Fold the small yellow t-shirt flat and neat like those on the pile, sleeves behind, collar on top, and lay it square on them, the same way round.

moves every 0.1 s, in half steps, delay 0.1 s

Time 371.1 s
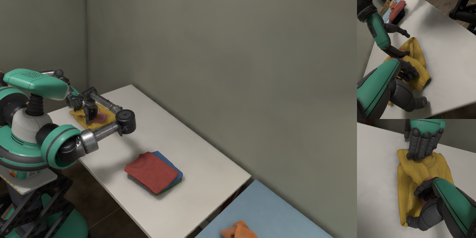C538 R414788582506594466483535592052t515513624i521580625m504580625r488581621l472583609e477727517 L383791610507600503422504562052t515486624i521419625m504420625r488419622l473417609e287750590

R496498490
R496498492
R496498492
R496500492
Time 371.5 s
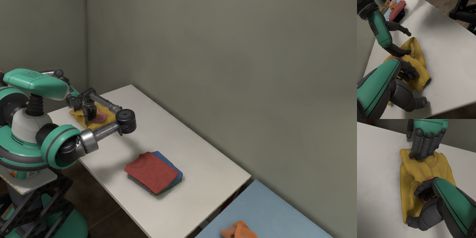C538 R413788580506594466483535592052t515513624i521580625m504580625r488581621l472583609e477726517 L383791610507600503422504562052t515486624i521419625m504420625r488419622l473417609e287750590

R496500492
R496500490
R496498490
R496498492
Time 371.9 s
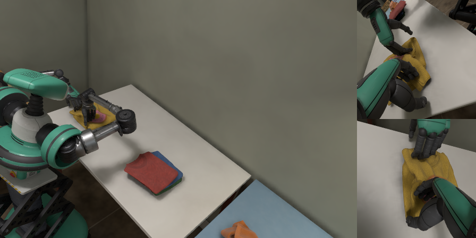C538 R412788578506594466483535592052t515513624i521580625m504580625r488581621l472583609e477726516 L383791610507600503422504562052t515486624i521419625m504420625r488419622l473417609e287750590

hold
R500500498
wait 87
R500500496
R502500492
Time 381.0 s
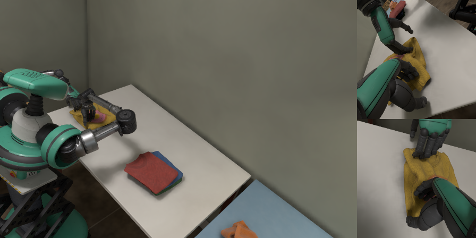C538 R412788577506594466483535592052t515513624i521580625m504580625r488581621l472583609e478726516 L383791610507600503422504562052t515486624i521419625m504420625r488419622l473417609e287750590

R504500492
R504500492
R502500492
R502498490
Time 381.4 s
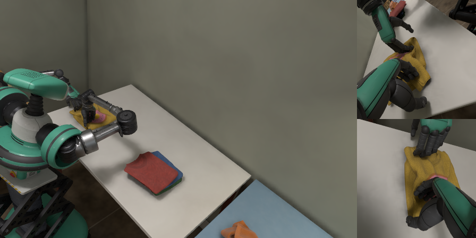C538 R412789576506594466483535592052t515513624i521580625m504580625r488581621l472583609e479726515 L383791610507600503422504562052t515486624i521419625m504420625r488419622l473417609e287750590

R502498492
R502500492
R502500492
R504500492
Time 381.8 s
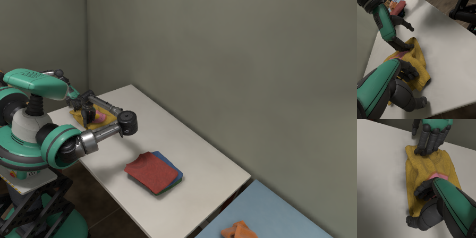C538 R413788574506594466483535592052t515513624i521580625m504580625r488581621l472583609e479726514 L383791610507600503422504562052t515486624i521419625m504420625r488419622l473417609e287750590

hold
R500500498
hold
hold
R500492498 L500496500
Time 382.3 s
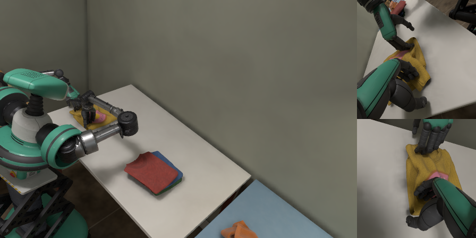C538 R413789573506594466483535592052t515513624i521580625m504580625r488581621l472583609e480726513 L383791610507600503422504562052t515486624i521419625m504420625r488419622l473417609e287750590

R500486500502498500500 L500492500
R500482500 L500490498498500500500
R500480500502496500500 L500488498
R500478502502496500500 L500488500
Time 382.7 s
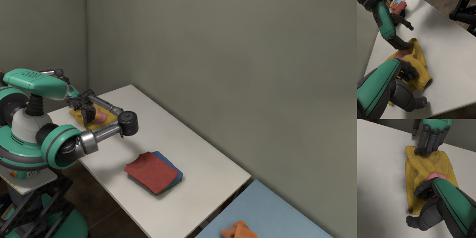C538 R413786573506594467482534592052t515513624i521580625m504580625r488581621l472583609e480725512 L383790610507600503422504562052t515486624i521419625m504420625r488419622l473417609e287750590

R500478504504496502500 L500486500498500500500
R500480504504496502500 L500486500
R500482504502496500500 L500486500498502500500
hold
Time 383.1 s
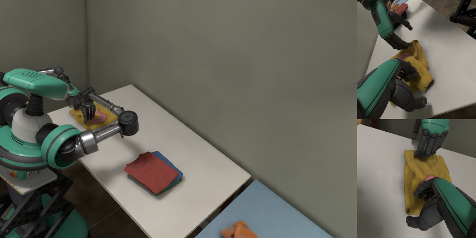C538 R413781574507595469479531593052t515513624i521580625m504580625r488581621l472583609e481724511 L383787610507600502422505562052t515486624i521419625m504420625r488419622l473417609e288749590

R500496502
L500500500
hold
R500498500502498500500t500497500i500503500m500503500r500503500l501503500 Lt500503500i500498500m500497500r500497500l500497500
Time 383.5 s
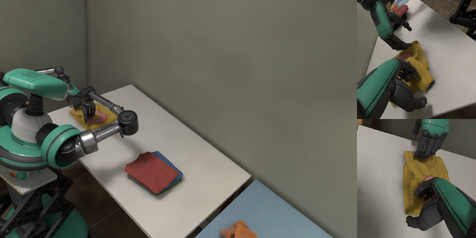C538 R413781574507595469478531592052t515513624i521580625m504580625r488581621l472583609e480723511 L383787610507600501422505563052t515486624i521419625m504420625r488419622l473417609e288749590

R502492508502492502500t500492500i500509500m500508500r500508500l501505500e500494498 L500494500t500509500i500492500m500492500r500492500l500494500
R502488518504484502500t500487500i500514500m500513500r500513500l501508499 L500488498498500500500t500514500i500487500m500487500r500487500l500491499
R504484532506480502500t500484500i500516500m500516500r500514500l500511497 L500486498t500517500i500484500m500484500r500485499l500489497
R506484542506478504500t500484499m500515500r500512500l500512495 L500488500498500500500t500515499i500488500m500485500r500488499l500488495
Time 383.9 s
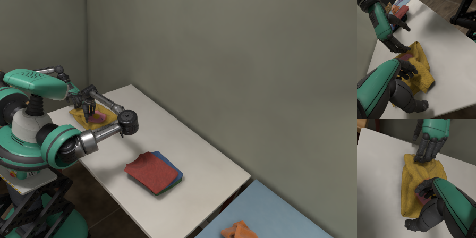C538 R414779577509596472471529591074t515503624i521592626m504591625r488592621l473591609e480723511 L383785610507600500422505563074t515498624i521408625m504409625r488408622l472408608e288749591

R508486552504478504500i500506500r500508500 L502488500496500498500r500491500l500491496
R507488558506478502500i500504500r500506500l499506497 L502490500t500504500i500496500r500494500
R507490562506478502500i500503499 L502490498498502498500r500497500
R507492562506478504500 L504490496498502498500
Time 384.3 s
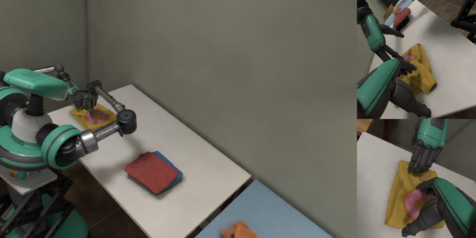C538 R415776589511597478456525586096t515490623i521602625m504603625r487603622l472601604e478725515 L383783610508600498422507563096t515510623i521397625m504397625r488396622l473399604e289749591

R505494558506478504500e478508526 L506490496496500498500
R502496554506480502500 L508492494496500498500
R500498552504484502500 L508492492
R496500548504486502500 L510492492496502498500
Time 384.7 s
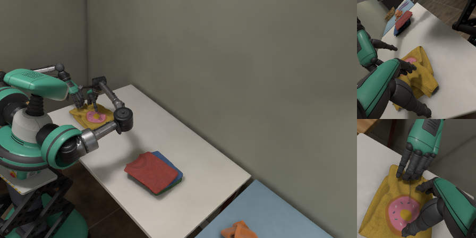C538 R417775602512598483442521579096t515489623i521599626m504603625r487604622l472601604e473727521 L384781608509599496423510563096t515510624i521397625m504397625r488396621l473399604e290749592

R496502546504486502500 L512492492
R496504546504486502500 L514492490
R496506544502488502500 L514494490498500498500
R494506540502488502500 L514496490496500498500
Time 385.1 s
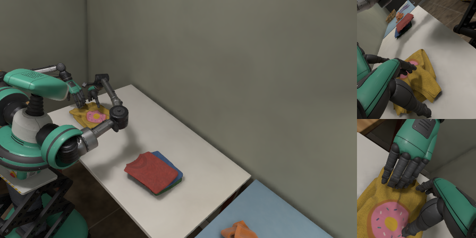C538 R416776612512598486434519573096t515489623i521599626m504603625r487604622l472601604e467730528 L387780606510599494423512563096t515510624i521397625m504397625r488396621l473399604e292750592

R492504538502488502500 L512496490496500498500
R492506538502490502500 L512496490e506496504
R494508534502492500500 L512496490498502498500e506496504
R494506530504492500500 L512496490
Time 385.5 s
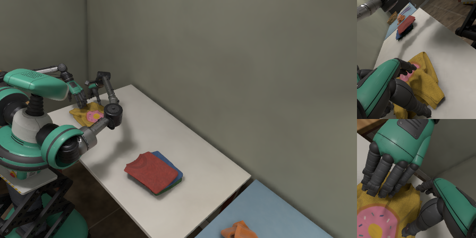C538 R415777620512598487428517567096t515489623i521599626m504603625r487604622l472601604e458733534 L390779604511599492424514563096t515510624i521397625m504397625r488396621l473399604e293750593

R494506528504492502500 L512498492498500498500
R494506524502492502500 L510498492
R496504514
hold
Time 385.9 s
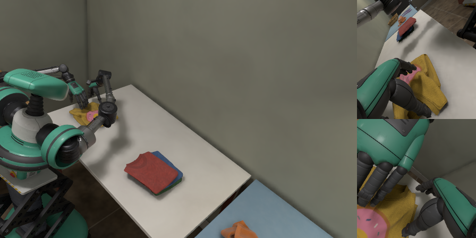C538 R414779626511599489424516563096t515489623i521599626m504603625r487604622l472601604e451735538 L392779603512599490424515563096t515510624i521397625m504397625r488396621l473399604e294750594

hold
hold
R500504500 L500504500
R498508500 L500510500
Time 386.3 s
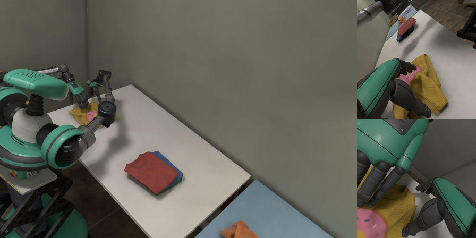C538 R414779626512599490424516563096t515489623i521599626m504603625r487604622l472601604e450735538 L392779602512599491424515563096t515510624i521397625m504397625r488396621l473399604e294750594

R498512500502500502500 L500514500
R498512500 L502516500
R498514500502500502500 L502518500
R496518500502500502500 L500518500
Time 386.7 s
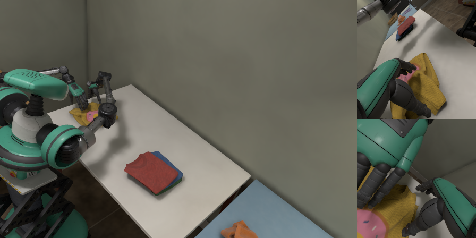C538 R413781627511599491424514564096t515489623i521599626m504603625r487604622l472601604e450736538 L392782603512599490424515563096t515510624i521397625m504397625r488396621l473399604e294751594

R496520500502500502500 L498520500
R498520500502500502500 L500520500
R500520500502500502500 L500520500
R500522500502500504500e506506496 L500520500
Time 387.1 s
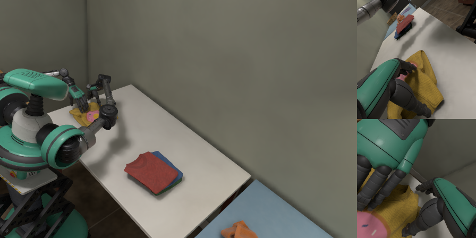C538 R413786627509599492424512564096t515489623i521599626m504603625r487604622l472601604e451739537 L392786603512599490424515563096t515510624i521397625m504397625r488396621l473399604e294752593

R500520500e506506496 L500520500
R500518498 L500520498
R498520498 L500520498
R500518500 L500516500
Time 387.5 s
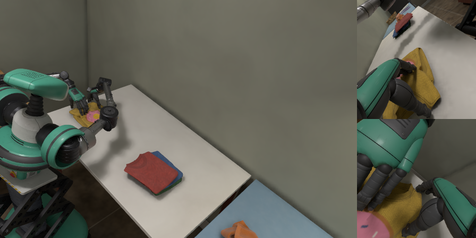C538 R413790627508599493424511564096t515489623i521599626m504603625r487604622l472601604e452741537 L392791603512599490424516563096t515510624i521397625m504397625r488396621l473399604e294754593

R500518500 L500514500
R500514500 L500510500
L500506500
hold
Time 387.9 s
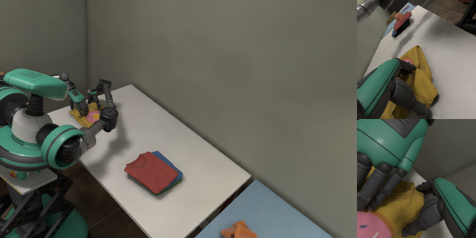C538 R413793627508599493424510564096t515489623i521599626m504603625r487604622l472601604e452743537 L392793603512599490424516563096t515510624i521397625m504397625r488396621l473399604e294755593

R500502498
Rm499501500
hold
R500502500m500501500
hold
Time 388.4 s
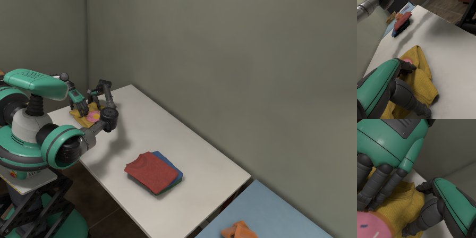C538 R413793627507600493424510564096t515490623i521599626m504603625r487604622l472601604e453743537 L392794603512599490424516563096t515510624i521397625m504396625r488396621l473399604e294755593

Rm500502500
hold
Rt500506501i500502499m500498500r500497500l500497501 Lt500495501i500502501m500503500r500503500l500503501
R502504498502500500500t500512501i500497499m500491500r500491500l500493503 L502500498t500489501i500508500m500508500r500509500l500507503
R504504496502500502500t500514501i500494499m500488500r500488500l500489504 L504502496t500487500i500511500m500512500r500512500l500511504
R508502494t500512500i500493499m500487500r500488500l500488502 L506502496t500489500i500510500m500512500r500512500l499512502
R506502494t500512500i500491499m500487500r500488500l500495501 L506500496498500500500t500490500i500511500m500512500r500512500l499505501
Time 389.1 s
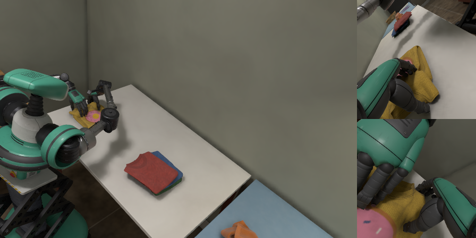C538 R413794627507600495424509564080t515500624i521595626m504596625r488595622l473591609e454743536 L393794602512599490424516563080t515500625i521405626m504404625r488404621l473409609e294755593

R504502496t500510500i500489500m500489500r500490500 L506500496t500494500i500512500m500511500r500511500l499502499
R504500496498500498500t500505500i500490500m500495500r500495500l500499499 L504500496498500498500t500495500m500505500r500505500l500501500
R506500496t501504500i500495500m500497500r500497500 L504500496t500497500m500504500r500504500l500502500
R506500496t501506500i500497500m500498500r500496500l500496500 L504500496498500498500t500496500
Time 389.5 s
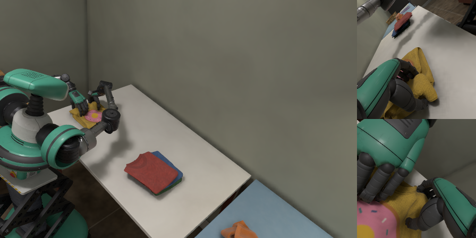C538 R414794625507600494424509564058t514510624i521583625m504582625r488583622l473584610e455743535 L394794601513599489424517563058t515491625i521418625m504417625r488417621l472416609e295755593

R506500496t502522497i500490499m500493499r500494500l499495500 L506500496498500496500t501486498i500508499m500504499r500506500l500505500
R506500496498500498500t503535491i500481497m500489498r500495500l500495500 L506500496t502471495i500516498m500508499r500506500l500506500
R504500496t502528493m500489498r500494500l500494500 L504500496498500498500t502469492i500518497m501511498r500507500l500507500
R504500496t500510498i500492499m500492500r500491500l500492500 L504500496498500498500t501484496i500512498m500509499r500508500l500508500
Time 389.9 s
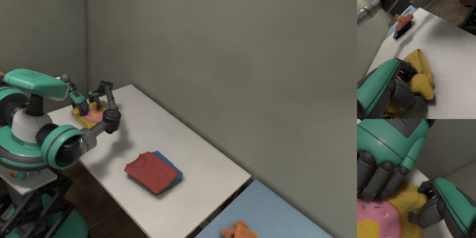C538 R415794625508599493424511564028t516530622i521571624m504575624r488577622l472578609e456743535 L395794601515598488425519563036t516475623i521426625m504422624r488423621l473421609e295756593

R506500496500500498500t499497502i500497500m500495500r500490500l500490500 L506500496498500496500t500499501i500506500m500507500r500510500l500509500
R506500496498500498500t499495503i500498501m500496501r500492500l500492500 L506500494496502496500t500506503i500503500r500508500l500508500
R504500496498500498500t499494503i500499501r500494500l500495500 L504500494496502496500t500506503r500507500l500506500
R504502496498500498500t499495502l500497500 L504502496498500496500t499504502i500502501m500502501r500505500l500505500
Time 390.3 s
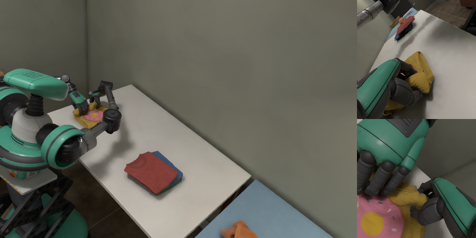C538 R416794624509599492424512564016t516535622i521566624m504568624r488566622l472568609e457743535 L396794599517597486425522563016t516465622i521435624m504432624r488433622l473432609e295757593

Rm500498500r500496500l500497500 Lt499503501i500501501
R502500498m500498500l500497500 Lr500503500l500503500
Rt499497501 Li500501500m500502500r500504500l500503500
hold
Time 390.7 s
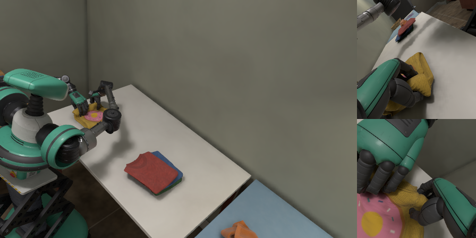C538 R417794623510599491424514564019t516531623i521566625m504565625r487562622l472564609e457742535 L397794599519597485426524563020t515471624i521437625m504434625r488438622l473437609e295757593

Rr500499500l500499500 Lt500501500
hold
Rt500498500r500499500
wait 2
Rt500502500i500498500m500498500 Lt500497500i500501500
Rt501515496i500491498m500495499 Lt501484496i500508498m500504499
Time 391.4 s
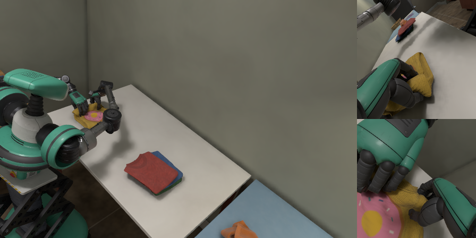C538 R417794623510599491424514564022t516529624i521566625m504565625r487560622l472562609e457742535 L397794599519597485426524563020t515472624i521437625m504436625r488440622l473439609e295757593

Rt503528489i499484495m500492497 L500500500t503471489i499515495m500508497
Rt504536483i499480493m500489496r500498500l500499500 Lt505464482i499520492m500511496r500502500l500502500
Ri499482493l500498500 Li499520492m501510497r500503500
Ri500481492m501490496r500498500 Ll500502500
